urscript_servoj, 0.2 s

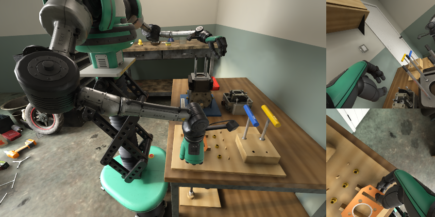R joints 11 62 -36 94 72 -65 107, 371 -309 801, 1 76 -65, -2 -65 -76, 0, tips 15 38 123, 23 53 125, 6 53 125, -10 41 62, -21 40 56. L joints 33 56 -37 96 121 -37 -66, 533 163 1043, 33 -49 -81, -41 70 -59, 16, tips 15 -32 125, 24 -63 126, 6 -63 125, -10 -40 66, -21 -39 59. Torso joints 362. Base. Camera 313 -736 1242, -11 85 -51, 99 9 -6
servoj([0.1863, 1.0868, -0.6340, 1.6342, 1.2508, -1.1361, 1.8725]) # right
rq_move(255) # right
set_thumb([0.015, 0.038, 0.123]) # right
set_index([0.023, 0.053, 0.125]) # right
set_middle([0.006, 0.053, 0.125]) # right
set_ring([-0.010, 0.041, 0.062]) # right
set_little([-0.021, 0.040, 0.056]) # right
servoj([0.5689, 0.9782, -0.6535, 1.6691, 2.1086, -0.6528, -1.1499]) # left
rq_move(212) # left
set_thumb([0.015, -0.032, 0.125]) # left
set_index([0.024, -0.063, 0.126]) # left
set_middle([0.006, -0.063, 0.125]) # left
set_ring([-0.010, -0.040, 0.066]) # left
set_little([-0.021, -0.039, 0.059]) # left
set_torso([0.362])
set_base([0.000, 0.000, 0.0000])

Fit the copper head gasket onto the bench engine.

servoj([0.1312, 1.1016, -0.5445, 1.5402, 1.5412, -1.1134, 1.6275]) # right
set_thumb([0.016, 0.049, 0.120]) # right
set_index([0.022, 0.047, 0.123]) # right
set_middle([0.006, 0.048, 0.122]) # right
set_ring([-0.010, 0.041, 0.061]) # right
set_little([-0.021, 0.040, 0.055]) # right
servoj([0.5695, 0.9776, -0.6540, 1.6683, 2.1080, -0.6530, -1.1497]) # left
set_index([0.024, -0.063, 0.125]) # left
set_base([0.000, 0.000, -0.0001])
